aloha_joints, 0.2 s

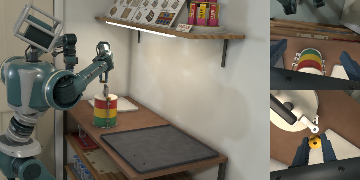R joints 107 -11 -95 42 -74 98 -153, 530 73 244, 0 -2 -100, -44 90 -2, 24. L joints 113 29 -74 121 -58 102 -108, 281 72 296, -1 1 -100, 43 90 0, 110. Torso joints 367. Base. Camera -781 -1447 725, 70 67 -26, 70 -71 5
[1.967, 0.507, -1.295, 2.113, -1.014, 1.772, -1.878, 1.00, 1.869, -0.192, -1.652, 0.737, -1.288, 1.711, -2.668, 0.21, 0.367, 0.000, 0.000, 0.000]

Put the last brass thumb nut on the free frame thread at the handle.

[1.967, 0.507, -1.295, 2.113, -1.014, 1.772, -1.878, 1.00, 1.868, -0.187, -1.652, 0.745, -1.289, 1.707, -2.663, 0.17, 0.367, 0.000, 0.000, 0.000]
